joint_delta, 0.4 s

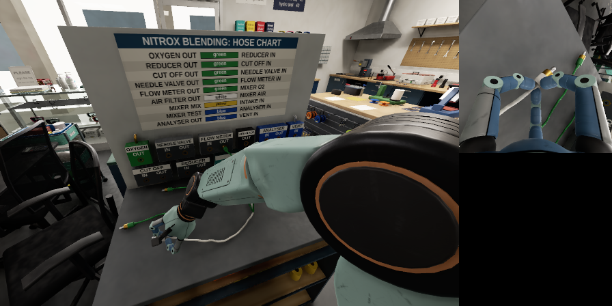R joints -22 9 113 41 32 -25, 420 282 54, 17 51 -84, 95 15 28, 10, tips 0 -10 132, 15 9 130, -11 7 132. Torso joints 149. Base. Head -17 32. Camera 69 183 562, 81 -25 -53, -30 -95 0

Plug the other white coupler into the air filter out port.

R565415484404559667490t500507496i495496498m509494495 B500500500
